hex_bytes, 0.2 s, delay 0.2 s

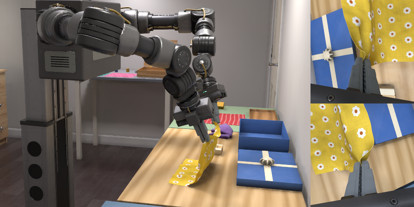R 156 360 1246, 41 88 25, 90 -34 -28, 2. L 219 361 1468, 20 88 -43, -73 43 53, 2. Base. Camera 523, 0 20 98, 100 -1 0

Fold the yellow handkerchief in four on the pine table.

7EE81682F7FD8037F5FCC7EB7F282E800800800F86800800800
